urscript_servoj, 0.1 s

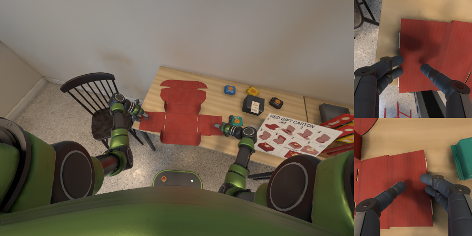R joints 27 -9 93 59 -82 45, 492 -266 836, 59 11 -80, -1 -99 -15, 28, tips 0 -21 145, 12 20 146, -12 28 149. L joints 20 11 77 46 -103 75, 503 270 832, 0 -15 -99, 0 -99 15, 29, tips 0 22 146, 12 -24 148, -12 -24 148. Torso joints 714. Base. Camera 96 4 1699, 44 3 -90, 7 -100 0
servoj([0.4667, -0.1655, 1.6279, 1.0341, -1.4327, 0.7807]) # right
rq_move(197) # right
set_thumb([0.000, -0.021, 0.145]) # right
set_index([0.012, 0.020, 0.146]) # right
set_middle([-0.012, 0.028, 0.149]) # right
servoj([0.3485, 0.1876, 1.3415, 0.8105, -1.8020, 1.3006]) # left
rq_move(197) # left
set_thumb([0.000, 0.022, 0.146]) # left
set_index([0.012, -0.024, 0.148]) # left
set_middle([-0.012, -0.024, 0.148]) # left
set_torso([0.714])
set_base([0.000, 0.000, 0.0000])

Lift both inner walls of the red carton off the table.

servoj([0.4716, -0.1698, 1.6645, 1.0576, -1.4652, 0.8218]) # right
rq_move(227) # right
set_thumb([0.000, -0.022, 0.146]) # right
set_middle([-0.012, 0.012, 0.145]) # right
servoj([0.3546, 0.1852, 1.3743, 0.8481, -1.8419, 1.3213]) # left
rq_move(228) # left
set_index([0.012, -0.017, 0.146]) # left
set_middle([-0.012, -0.015, 0.145]) # left
set_base([0.000, 0.000, 0.0001])
